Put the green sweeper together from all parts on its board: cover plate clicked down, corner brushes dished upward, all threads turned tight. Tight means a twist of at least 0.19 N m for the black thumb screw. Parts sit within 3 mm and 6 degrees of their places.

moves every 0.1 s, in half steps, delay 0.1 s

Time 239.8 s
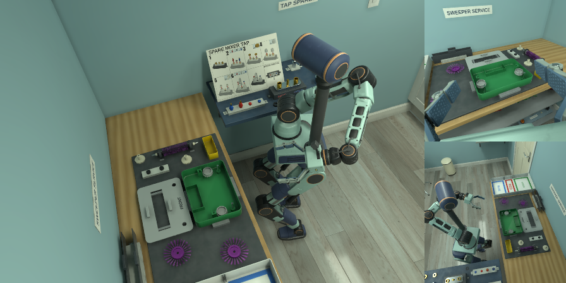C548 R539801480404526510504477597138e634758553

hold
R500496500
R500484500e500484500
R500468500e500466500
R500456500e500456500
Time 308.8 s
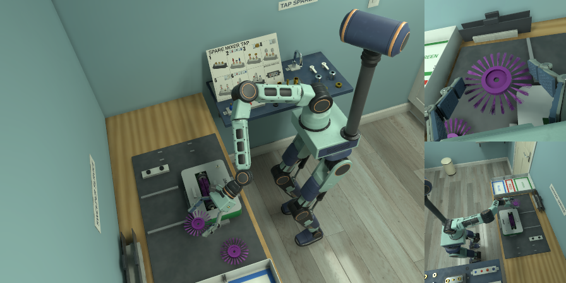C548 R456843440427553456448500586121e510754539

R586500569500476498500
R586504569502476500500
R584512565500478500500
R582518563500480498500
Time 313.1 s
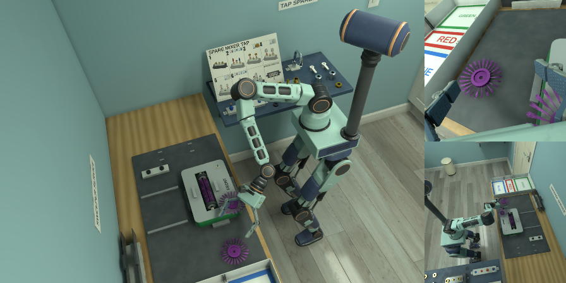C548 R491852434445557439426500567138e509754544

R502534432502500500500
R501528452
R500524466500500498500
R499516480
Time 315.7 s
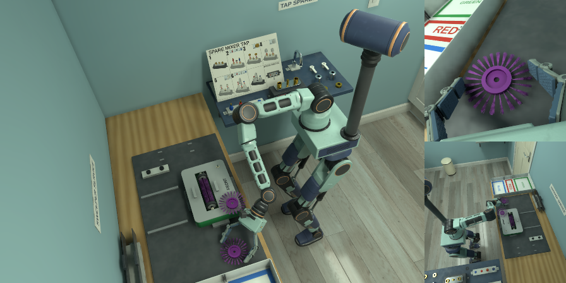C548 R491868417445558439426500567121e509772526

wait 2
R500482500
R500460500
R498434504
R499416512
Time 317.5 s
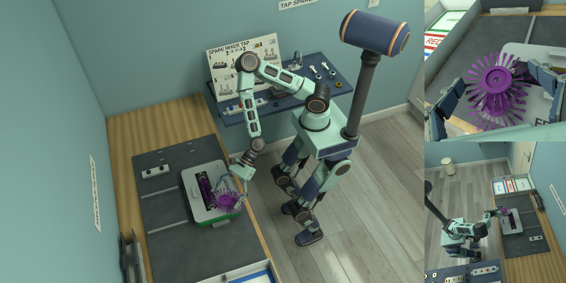C548 R482842469445558439426500567121e515742577

R484504601
R484504599
R484506601
R484508603e555510587
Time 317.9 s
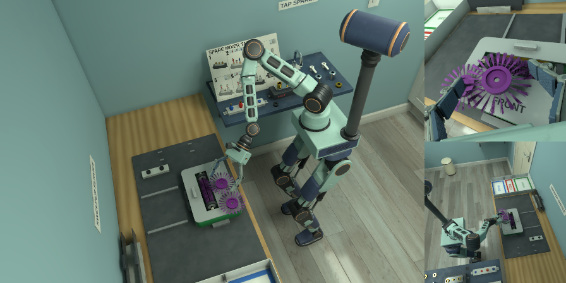C548 R478843492445558439426500567121e524742598

R486512599e557516583
R485516593e556524577
R486520577e546528562
R489522559e533528546
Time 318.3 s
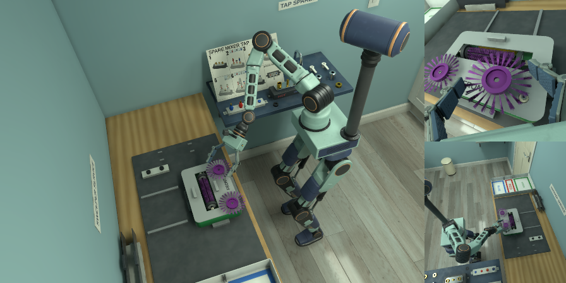C548 R475845513445558439426500567121e536746617

R492522541e520524531
R496516528e513520519
R499510514e507510510
Re502502502
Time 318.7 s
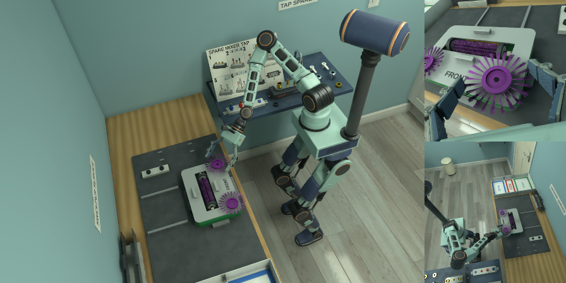C548 R473850523445558439426500567121e542752625

hold
hold
hold
R498502500
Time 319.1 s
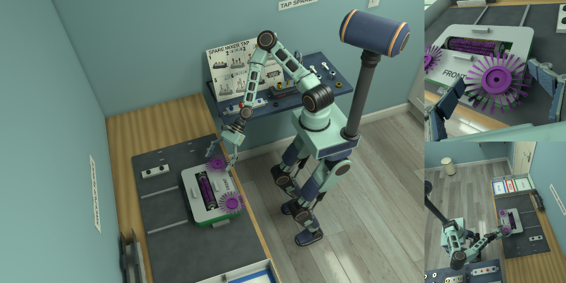C548 R473850524445558439426500567121e542752626

R498504500
R500508500
R500508500
R500508500
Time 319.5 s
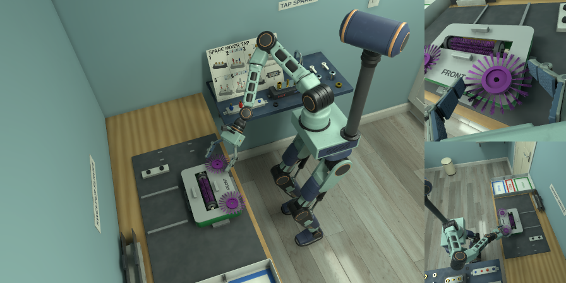C548 R473851524445558439426500567121e542753626

R500510500
R500510500
R500508500
hold
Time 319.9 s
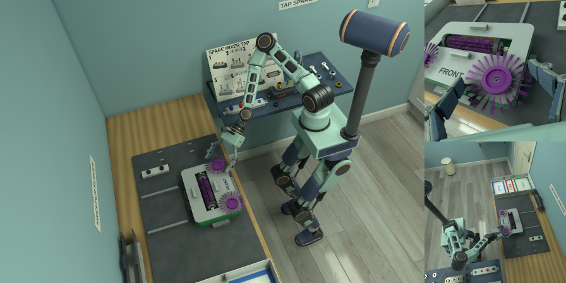C548 R473853524445558439426500567121e541755626

R502502498
hold
hold
R500500500500500500513
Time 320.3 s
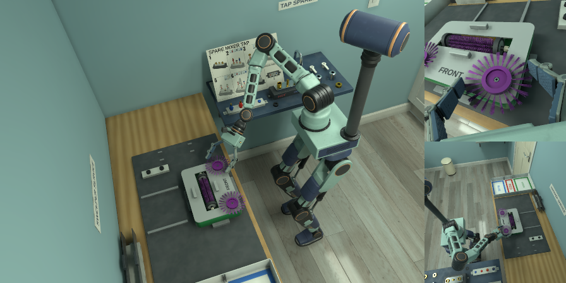C548 R473854524445558439426500567121e540755626

hold
hold
hold
R500498500
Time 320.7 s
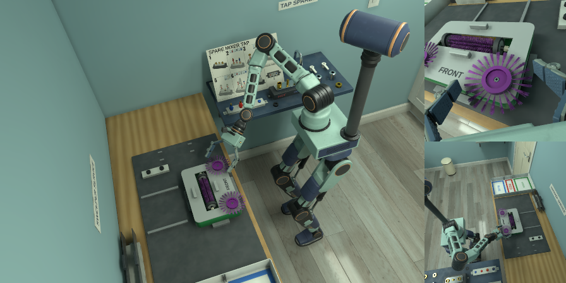C548 R473854524445558439426500567134e541755626

R500486500
R500474500
R500470500
R500474500
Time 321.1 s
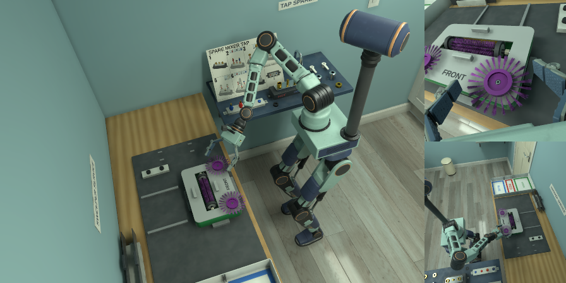C548 R473850524445558439426500567134e542753626

R500484500
hold
hold
hold
B503498500
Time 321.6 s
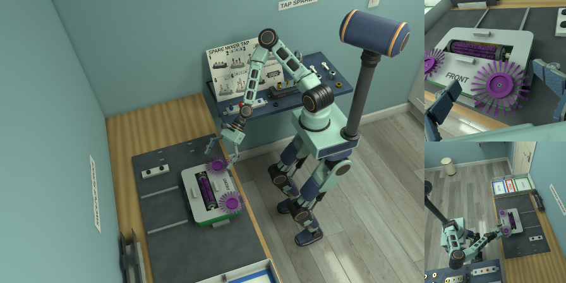C548 R473847524445558439426500567134e543749625

B513494501
B528488502
B541483503
B549479503
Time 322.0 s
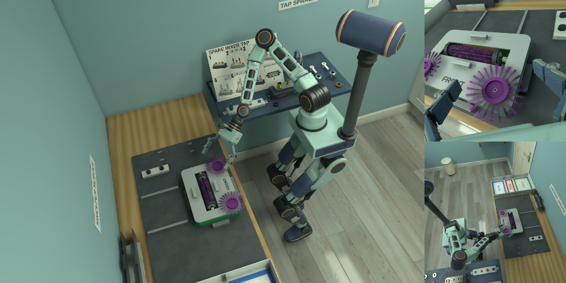C548 R468847524445557439426500567134e537749626

B552477503
B551477503
B545480503
B535485502
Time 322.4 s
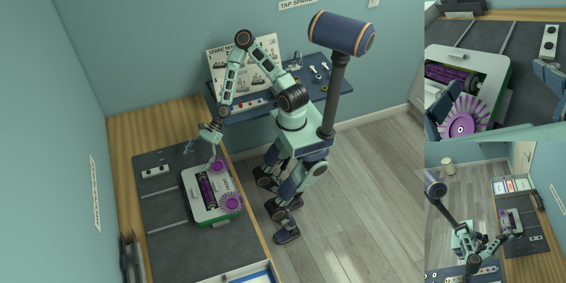C548 R444847526446558439425500566134e512749628

B522491502
hold
hold
hold
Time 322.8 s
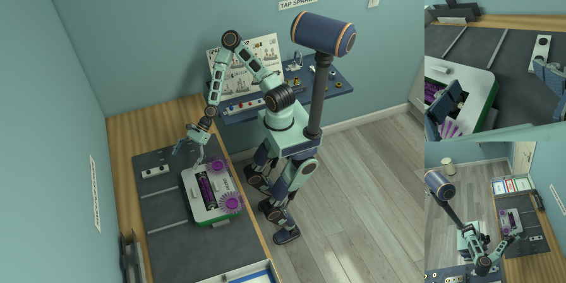C548 R432847526447558438424500566134e500749629

hold
hold
hold
R490502501504484498460
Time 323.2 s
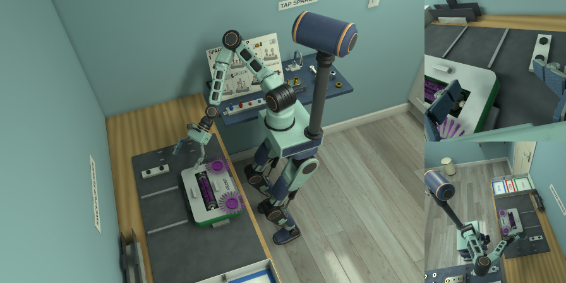C548 R433847526446558438425500566134e501749629

R480504501510466493460
R472504502516448491460
R470506502521432489460
R468506506528422490460
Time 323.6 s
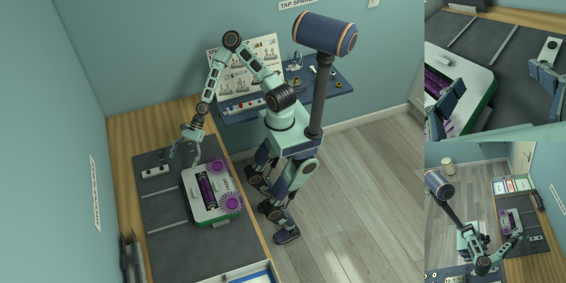C548 R429848526464564432411499546116e500751628

R472508506530418494460
R474506503530416500460e413534421
R474506505530416504465e415534407
R472508506531416508500e422528394
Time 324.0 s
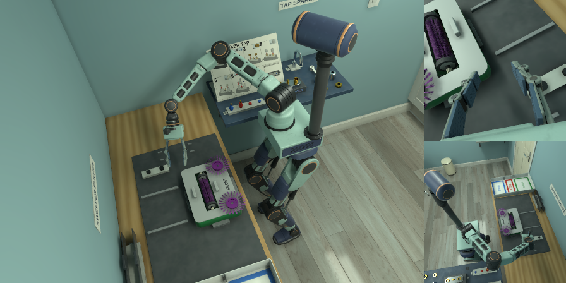C548 R423849527508578438401499486059e484758616

R474508505529416514500e434522392
R474508505525414519500
R472508506523414523500
R470510506519416525500
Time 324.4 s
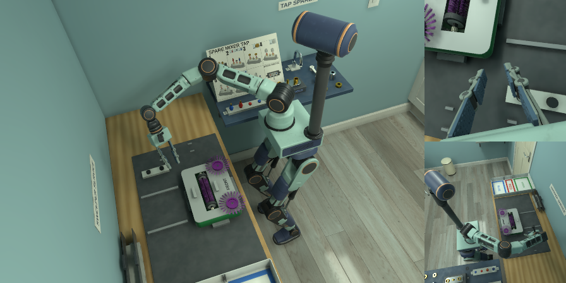C548 R416850529530590469430499429038e469763593

R468508506516414529500e485496443
R466510506510416530500e496494472
R464512506504416530500e501488490
R464514504500418530500e504488508
